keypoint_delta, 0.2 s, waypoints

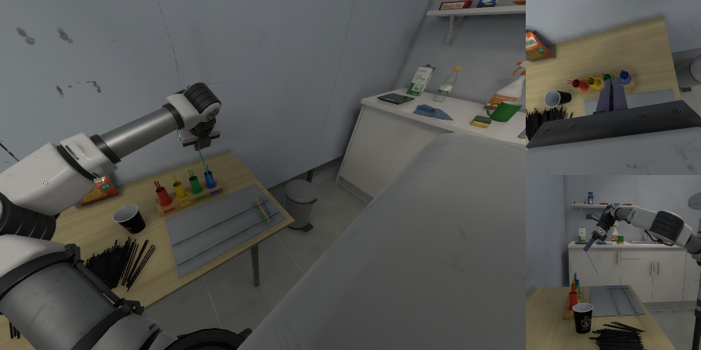R -219 306 518, -37 79 49, 82 3 57, 3. Base. Camera 570, 0 64 77, 100 0 0

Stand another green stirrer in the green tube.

R485497493484471526476471521 B500500500
